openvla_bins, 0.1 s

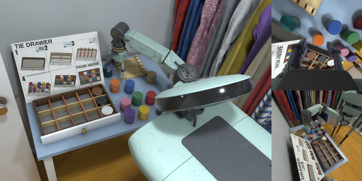R -102 -102 1372, -12 69 71, 79 51 -36, 63. Base. Camera 1056, 12 -69 -72

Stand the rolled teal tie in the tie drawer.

122 115 139 128 128 128 134 128 128 128
